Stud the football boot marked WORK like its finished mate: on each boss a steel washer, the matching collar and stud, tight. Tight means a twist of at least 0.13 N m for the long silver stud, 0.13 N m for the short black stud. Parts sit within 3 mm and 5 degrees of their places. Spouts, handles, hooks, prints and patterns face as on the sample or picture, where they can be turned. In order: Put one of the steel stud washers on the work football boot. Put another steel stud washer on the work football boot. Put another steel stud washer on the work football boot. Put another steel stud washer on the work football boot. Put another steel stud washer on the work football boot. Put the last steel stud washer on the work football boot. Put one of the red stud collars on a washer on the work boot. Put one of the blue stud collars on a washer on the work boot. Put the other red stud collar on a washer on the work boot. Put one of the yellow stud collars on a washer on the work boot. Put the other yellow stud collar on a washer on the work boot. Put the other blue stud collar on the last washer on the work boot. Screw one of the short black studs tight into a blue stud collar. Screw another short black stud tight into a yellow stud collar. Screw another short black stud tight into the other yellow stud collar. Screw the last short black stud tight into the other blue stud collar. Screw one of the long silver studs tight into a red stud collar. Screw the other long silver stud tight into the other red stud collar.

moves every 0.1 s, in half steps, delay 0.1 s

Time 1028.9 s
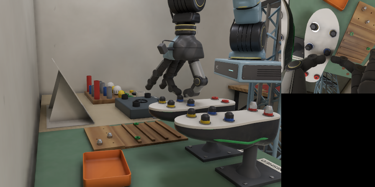C511 R531535427500600500440500580014t500479659i530625657m500516660r470623658e584380485

R466504467t500503499
R500502479t500504498
R535500499t500502499
R542498524
R530500536
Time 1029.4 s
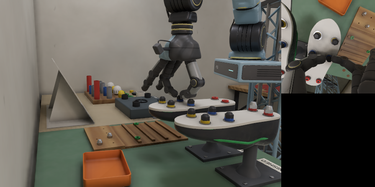C511 R531535424500600500440500580015t500482658i530625657m500520661r470623658e583382482

R496500523
R467500502m500499500
R457500478
R464504466
R501502478
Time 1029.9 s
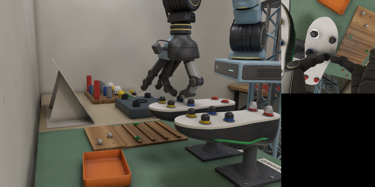C511 R527536424500600500440500580013t500480659i530625657m500516660r470623658e582383482

R533498498
R542498524
R536502542
R523500532
hold
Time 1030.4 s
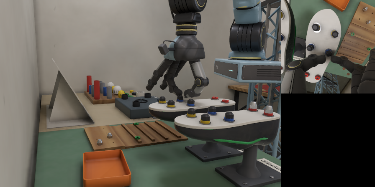C511 R534535428500600500440500580012t500482658i530625657m500517660r470623658e586380485

hold
hold
hold
hold
R491500499500472500500t500499500m500501500
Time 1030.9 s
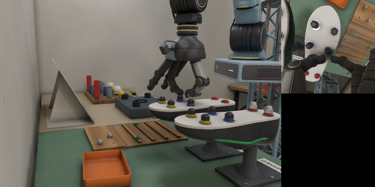C511 R534535428500600500440500580012t500482658i530625657m500517660r470623658e586380485

R485498498500442500500
R482498494500428500500
R486500492500428500500
R491500488500428500500
R492500486500434500500m500498500
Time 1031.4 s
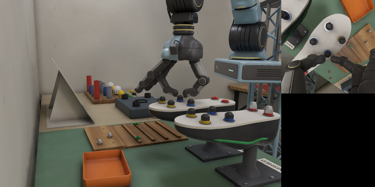C511 R531535426500600500405500533014t500480658i530625657m500517660r470623658e579381488

R494500490500458500500m500495500
R499500495m500495500
Rm500495500
Rm500495500
Rt500503499i500499501m500496498r500501499
Rt500508496i500494505m500488492r500498502
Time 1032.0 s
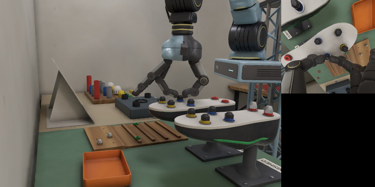C511 R530535425500600500401500515009t500480658i530625657m500512661r470623658e577382488

Rt500513493i500493506m500481487r500494505
R499500502500502500500t500514492i500492506m500479485r500491507
R499500502500504500500t500515492i500492506m500478485r500491507
R499500502500506500500i500492506r500494505
R500500500500508500500i500492505m500477485r500497502
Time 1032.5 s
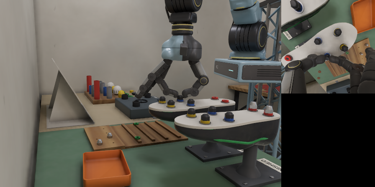C511 R530535425500600500401500516009t500481658i530615665m500513661r470610669e577382488

R500500500500508500500i500492505
R500500500500508500500i500492505r500498501
R500500500500508500500i500492505r500497502
R500500500500508500500i500492505r500497502
R500500500500506500500i500492504r500497502
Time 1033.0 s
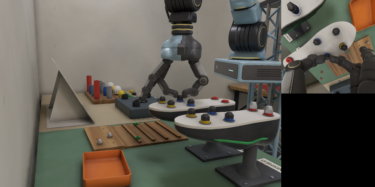C511 R530535425500600500403500523009t500481658i530601673m500513661r470606671e578382488

R500500500500506500500
R500500500500508500500
R500500500500508500500i500497501
R500500500500510500500e498500503
R500500500499512502500
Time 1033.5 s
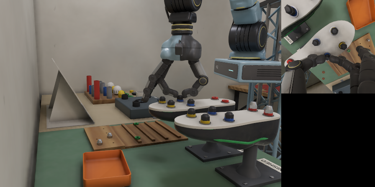C511 R530535425500600500404500529009t500481658i530595676m500513661r470605672e578382488

R500500500500512500500
R500502500500512500500
R500502500500512500500
R500500500500512500500
R500502500500512500500
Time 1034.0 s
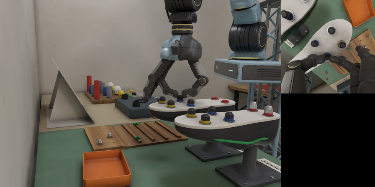C511 R530535425500600500408500539009t500481658i530594676m500513661r470605672e578382487

R500502500500512500500
R500500500500512500500
R500502500500512500500
R500502500500512500500
R500500500500512500500
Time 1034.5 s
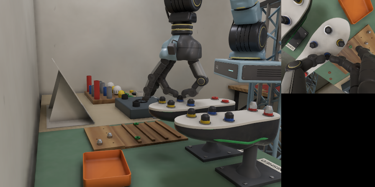C511 R530535425500600500412500548009t500481658i530594676m500513661r470605672e579382487

R500502500500512500500
R500500500500500500500
hold
hold
R500500500500500500500
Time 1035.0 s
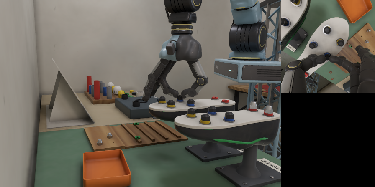C511 R530535425500600500413500549009t500481658i530594676m500513661r470605672e579382487

hold
Rt500512493m500480487
Rt500505497m500491495
Rt500499500m500500501
Rm500501500
Rt500499500
Rt500498500m500502500
Rt500497500m500503500
Rt500498500i500513494m500504499r500508494
Rt500501500i500517491r500514490
Ri500517490m500501499r500515489
Ri500516489r500512491
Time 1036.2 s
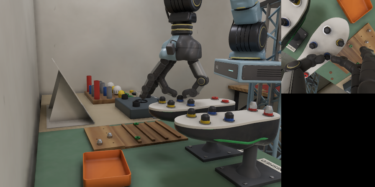C511 R530535425500600500413500549015t500479658i530607670m500517661r470614666e579382487

R499486502500496500500i500514489r500507494
R496472502500492500500i500511492r500504496
R475468511500492500500t500501500r500503497
R447476525500490500500t500500499m500501500r500504496
R418498534500490500500t500498500i500501499m500502500
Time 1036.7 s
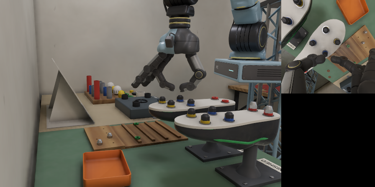C511 R525530427500600500410500544014t500480658i530624657m500517660r470621660e579380490

R407520541500490500500
R406540543500490500500
R407550541500488500500t500499500
R410554540500488500500
R412558537499488502500
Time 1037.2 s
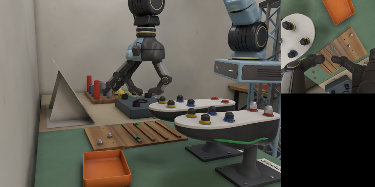C511 R500540438501600500406501534017t500478658i530625657m500519661r470621660e562389492

R414562536499488502500
R417566535499490502500
R424572535499490502500
R434574531499490502500
R449568524499490502500
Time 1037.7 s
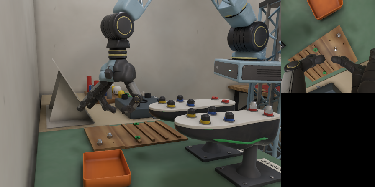C511 R480557447501600500403501524017t500478658i530625657m500519661r470621660e543403493

R464558514499490502500
R482544508501490503500
R494530503501490503500
R497514501
R499504502
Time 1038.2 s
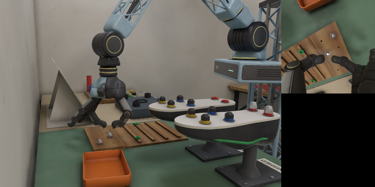C511 R474568449500600500401500516017t500478658i530625657m500519661r470621660e536411492

hold
hold
R501512498
R501526498
R500532500
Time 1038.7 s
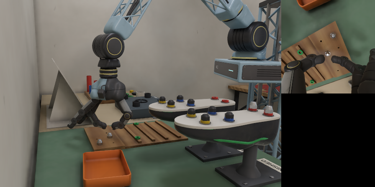C511 R474571449500600500401500516017t500478658i530625657m500519661r470621660e536413491

R500528500
R502520501
R500512500
R500506500
hold
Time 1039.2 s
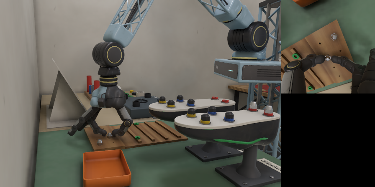C511 R474576449500600500401500517017t500478658i530625657m500519661r470621660e534416490

Rt500502500m500498500r500504496
Rt500505500m500494500
Rt500505500
Rt500505500m500494500r500504496
Rt500499500m500499499
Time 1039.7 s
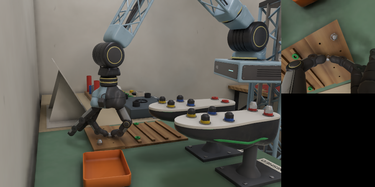C511 R474576449500600500401500517009t500482658i530625657m500515661r470620661e534416490

Rt500501498i500498502m500496497r500503497
R502500501t500502498i500493506m500494497r500499500
R500488500i500493506m500495497r500496503
R502470501i500492506m500495498r500496503
R511450497t500503498i500492506r500498502
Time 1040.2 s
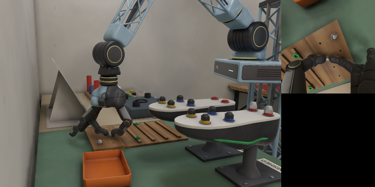C511 R475573449500600500401500517009t500481658i530618663m500514660r470612667e535414491

R525434493i500492506r500499500
R546424488i500492505
R565420484i500492505r500499501e556434514
R578424481501504498500i500493504r500494504e563434511
R586430478501506498500i500493504r500494504
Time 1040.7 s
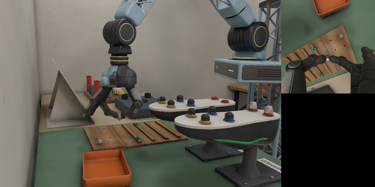C511 R485556446499600500401499517009t500481658i530607670m500514660r470612668e545402493

R591436474501512498500r500499500
R594440473501516498500
R596446474501518498500
R598450474501518498500
R601454473501520498500
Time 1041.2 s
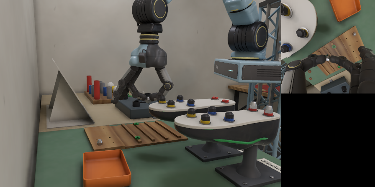C511 R512539439499600500405500531009t500481658i530601673m500514660r470604673e569384493

R601456473500520500500
R603462474500522500500
R604466472501522498500
R607472471499522497500
R604478472499520497500
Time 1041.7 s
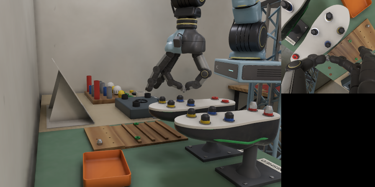C511 R539529431499600500413500549009t500481658i530601673m500514660r470604673e588375494

R597486475501520498500
R587494477501520498500
R569504480501520498500
R555510485500518500500
R534512489500518500500
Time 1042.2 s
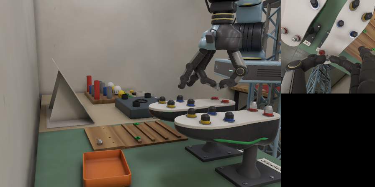C511 R560528426500600500423499564009t500481658i530601673m500514660r470604673e599373492

R520510493498516499500
R508506498499510497500
hold
hold
R501510498
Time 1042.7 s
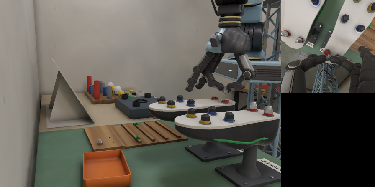C511 R563530424500600500429500570009t500481658i530601673m500514660r470604673e599373491

R499518497
R500522496
R499516497
R500512500
R500510500499502502500
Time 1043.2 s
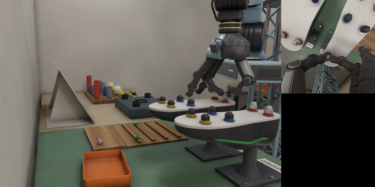C511 R563534424501600500429500570009t500481658i530601673m500514660r470604673e598375487

R500506500499510502500
R502502501500520500500
R502502501500540500500
R502502501500558500500
R502502501500570500500
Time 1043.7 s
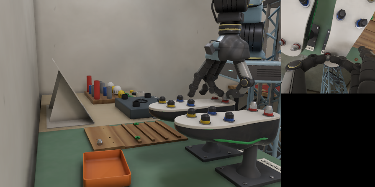C511 R563535424500600500445500584009t500481658i530601673m500514660r470604673e599375486

R502502501500574500500
R502502501500566500500
R503502499502552501500i500499500m500496499r500506496
R503502499502530501500t500501500m500499500r500502499
R500500500t500499500i500501500m500501500r500500501
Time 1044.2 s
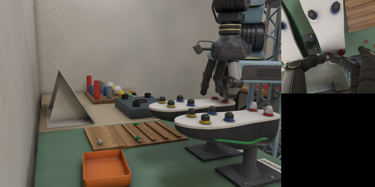C511 R563535424500600500499500600010t500482658i530600674m500514660r470605672e605375483

R488498500i500501500
R478498499
R475498499i500503498m500501500r500502499
R483498497i500513492m500502500r500512492
R508498491t500501500i500516490r500513491
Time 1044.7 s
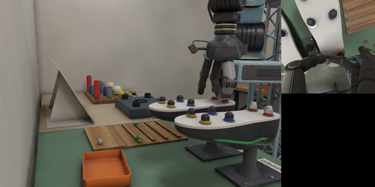C511 R559535424500600500499500600012t500481658i530605671m500516660r470608671e603376483

R534500485i500516489m500501500r500508494
R550500497i500511491r500511491
R549500512i500507494
R513500521m500495498r500509492
R474500522r500505496
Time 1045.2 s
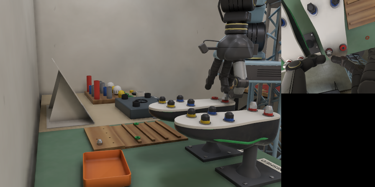C511 R567534425499600500499500600012t500481658i530623659m500517660r470619662e607374484

R451500504i500501499m500499500r500505496
R452504491i500501499
R488502481
R527500481
R548498497r500501499
